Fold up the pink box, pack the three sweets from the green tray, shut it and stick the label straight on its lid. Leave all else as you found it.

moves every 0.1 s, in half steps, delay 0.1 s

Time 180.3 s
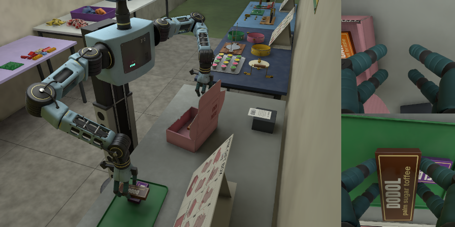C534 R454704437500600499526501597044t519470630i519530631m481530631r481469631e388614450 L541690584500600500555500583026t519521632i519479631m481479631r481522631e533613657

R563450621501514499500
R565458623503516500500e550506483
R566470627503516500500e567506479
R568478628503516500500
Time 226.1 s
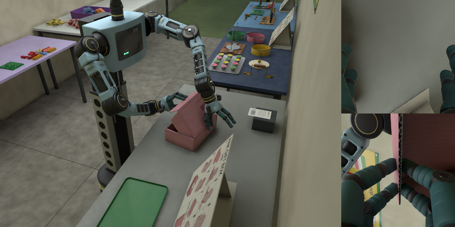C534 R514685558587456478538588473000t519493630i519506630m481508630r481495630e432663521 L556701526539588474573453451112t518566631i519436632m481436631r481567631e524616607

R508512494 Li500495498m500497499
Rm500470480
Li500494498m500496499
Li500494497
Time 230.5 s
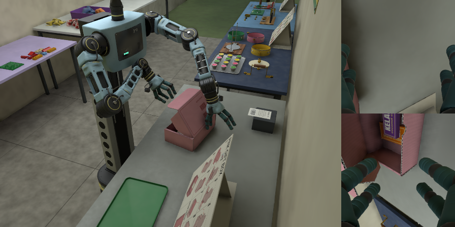C534 R493679567562576479435564541050t519467631i519533631m481533631r481467631e431659512 L557703527529594481579465449112t518566631i519434631m481434631r481567631e521621604

R552398458497512530500e612386471 L497500503
R569422447497512527500e599362452
R583446440500510524500e571366451 L499500501500500500500
R590472438500508518500e544384457
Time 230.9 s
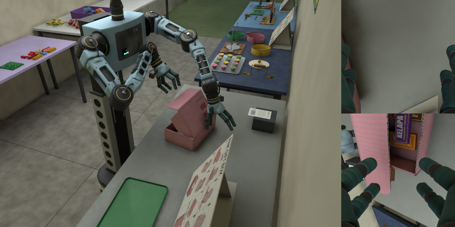C534 R500665560548584474429554544050t519467631i519533631m481533631r481467631e446641507 L557704527527594482579467448112t518566631i519434631m481434631r481567631e521621604

R587488441502506513500e527406467
R561496458502504507500e513438479
R534498477
hold
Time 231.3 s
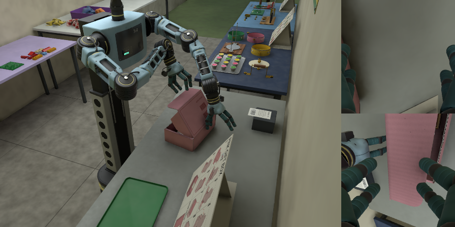C534 R513663551540588473426548547050t519467631i519533631m481533631r481467631e450629503 L557704526527595482579467448112t518566631i519434631m481434631r481567631e520621604

hold
hold
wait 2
L497498503
hold
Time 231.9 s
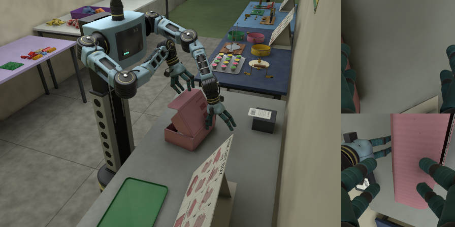C534 R514663550541587474426548547050t519467631i519533631m481533631r481467631e450629503 L557704527527594482579467448112t518566631i519434631m481434631r481567631e520621604

L497496503
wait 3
R500520500502500504500 L499498504
R501540499503500505500 L499498504500498500500
R500556500505500510500
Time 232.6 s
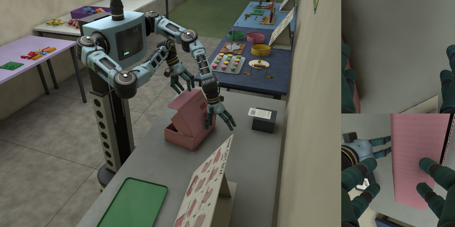C534 R514664550540588474426548548050t519467631i519533631m481533631r481467631e449630503 L557704527528594482579467448112t518566631i519434631m481434631r481567631e521621604

R497562500506498511500
R497560500506498511500
R499560499508500510500 L495498503
R503558497506500508500
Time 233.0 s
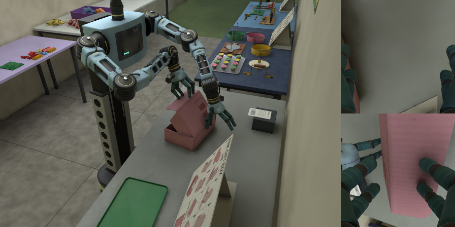C534 R514674550535591477423542548050t519467631i519533631m481533631r481467631e448634504 L557704527528595483580467449112t518566631i519434631m481434631r481567631e521621604

R507556495506500508500
R507552495 L496500504
R505548497
R501544499499500499500m500499500 Li500499499
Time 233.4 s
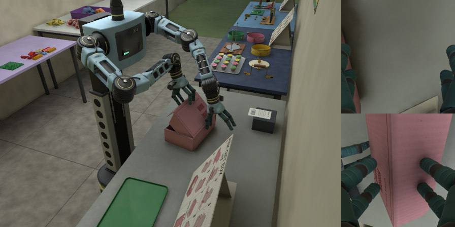C534 R515683550531593480421537550051t519467631i519534631m481534631r481467631e447636504 L556704527528594482580467449112t518566631i519435632m481435631r481567631e521621604

R499538501497500495500i500498500 L496498504
R496534502494500489500m500498500
R495532503492500488500 Li500497499m500498499
R493528505491500486500i500497500 Lm500497499
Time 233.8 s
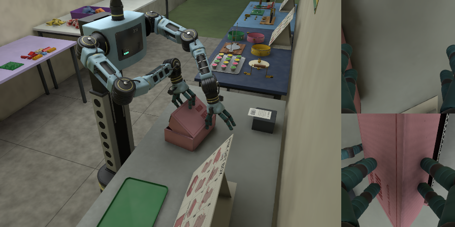C534 R514689550533592479422539549051t519467631i519535631m481534631r481467631e445639505 L556704527528594482580467449112t518566631i519436632m481436632r481567631e521620604

R492522506489500485500 Li500496498
R493516505492500488500m500497500 Li500495498
Ri500496500 Lm500496498
Li500494498
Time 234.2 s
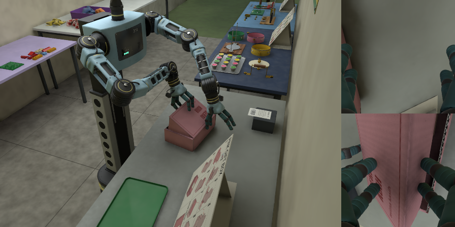C534 R513692550539588474425547547051t519467631i519534631m481534631r481467631e445640505 L556704527528594482580467449112t518566631i519436632m481435632r481567631e521620604

Ri500496500
hold
Ri500496500m500497500 Li500494497m500496498
R500504500503500503500
R497512503508500510500i500496500 Lm500495498
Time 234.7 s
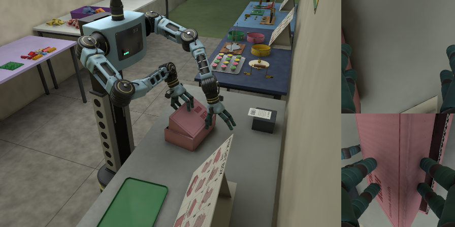C534 R513692551540588474426547547050t519467631i519534631m481533631r481467631e444640505 L556704527528594482580467449112t518566631i519435632m481435631r481567631e521620604

R495520503509500514500
R493526505508500512500 Li500493497
R493528505m500498499
R489528506499500499500 Li500494498m500496499
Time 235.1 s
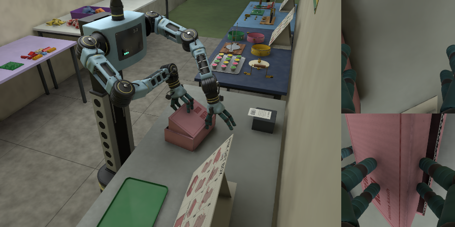C534 R513695551534592478423540549049t519467631i519533631m481532631r481467631e444642505 L557704527528594482580467449112t518566631i519434631m481434631r481567631e521620604

R489526506501500501500
R488518508509500514500 L496498502
R489514506516500527500m500499500
R492512506522500536500 L497498500
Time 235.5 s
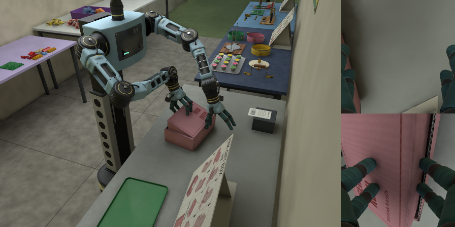C534 R511699552530593480421536550051t519466631i519533631m481533631r481466631e444643506 L556704527528594482580467449112t518566631i519433631m481432631r481567631e521620604

R493514505523500537500 L499498499m500498499
R496516504525500535500t499502499i500498499r500502500 L500498500m500499499
R495516503520500531500m500501500 Li500499499m500502500
R496518504517500526500i500501500r500503500 L499498501m500503501
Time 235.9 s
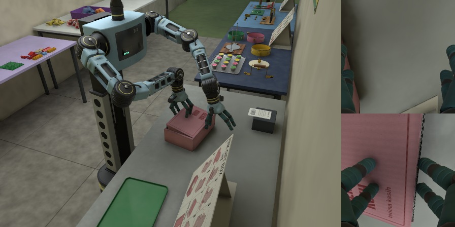C534 R510702553512599492416514553048t518466631i519531631m481532631r481466631e445643508 L557704527528595482580467449112t518566631i519430630m481431630r481567631e521621604

R497516503512500519500t500502500i500502500 Li500501500
R499516501508500512500t500500501 Li500503501
R497512500505500507500i500502500
R497508500r500504500 Li500503501
